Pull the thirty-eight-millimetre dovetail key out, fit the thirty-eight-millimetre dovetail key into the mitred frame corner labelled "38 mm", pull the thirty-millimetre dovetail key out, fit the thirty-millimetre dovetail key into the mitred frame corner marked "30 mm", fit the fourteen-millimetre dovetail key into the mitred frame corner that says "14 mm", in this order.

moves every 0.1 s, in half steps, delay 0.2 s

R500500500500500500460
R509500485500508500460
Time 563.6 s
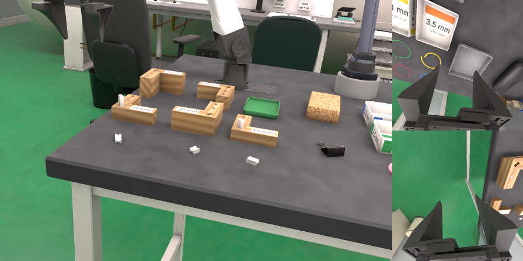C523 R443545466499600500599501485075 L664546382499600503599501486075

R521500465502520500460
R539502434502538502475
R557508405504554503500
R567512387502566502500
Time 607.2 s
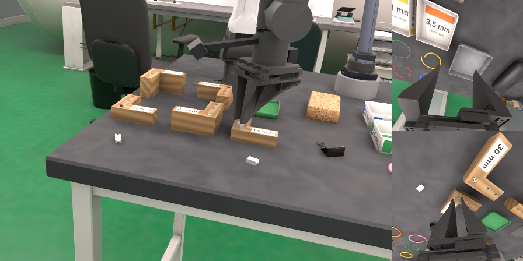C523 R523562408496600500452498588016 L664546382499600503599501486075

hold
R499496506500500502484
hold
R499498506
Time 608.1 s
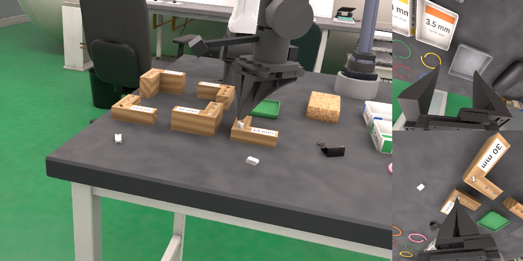C523 R523561409496600499452499588000 L664546382499600503599501486075

R508544524513498496500
R507548528515498495500
R508552534519500496500
R510556541522498494500
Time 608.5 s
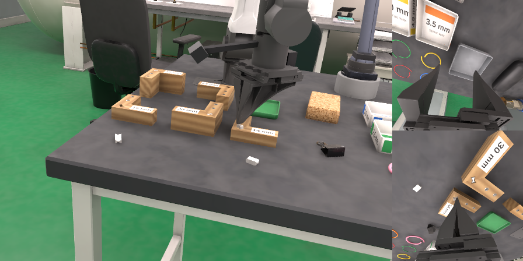C523 R523564409496600500451498587000 L664546382499600503599501486075

R509562547524500492500
R513564549526500491500
R516560552528500491500
hold
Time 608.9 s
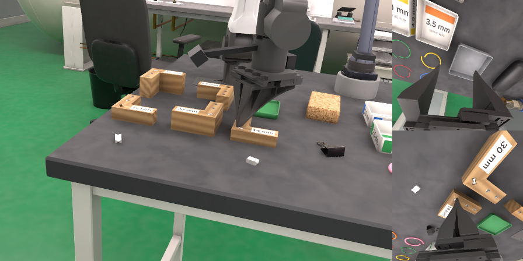C523 R523565410496600501451498587000 L664546382499600503599501486075

hold
R509508528513500494540
R504460509500500498500
R506428509496500499500
R509406504
R511404508
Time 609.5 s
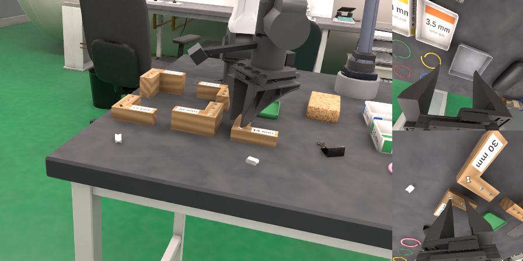C523 R523563412495600505451493587038 L664546382499600503599501486075

R507420516
R504448519
R504468519
R506480511
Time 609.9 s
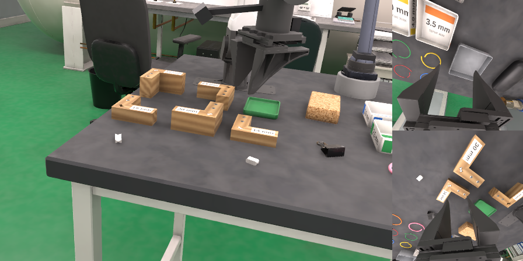C523 R523549415495600500451497587040 L664546382499600503599501486075

hold
hold
hold
hold
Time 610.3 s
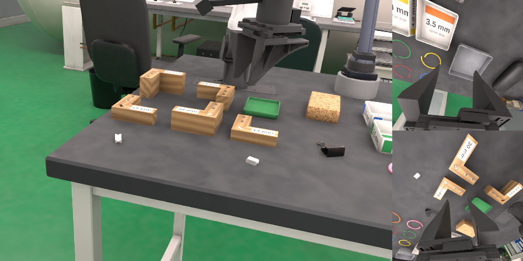C523 R523547417495600501451496587040 L664546382499600503599501486075

hold
hold
hold
hold
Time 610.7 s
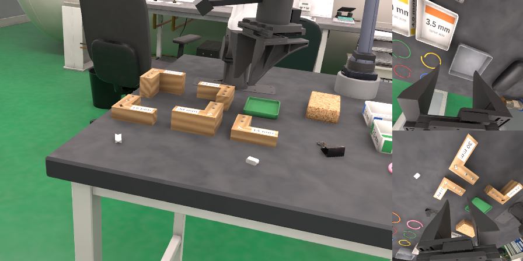C523 R523547417495600501451497587040 L664546382499600503599501486075

hold
hold
hold
hold
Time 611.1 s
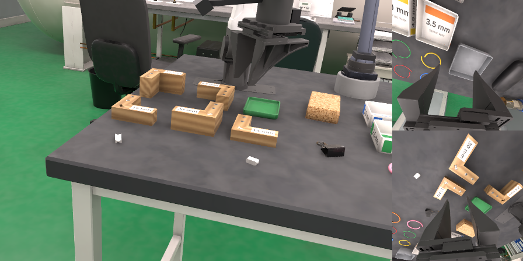C523 R523547417495600501451497587040 L664546382499600503599501486075

done
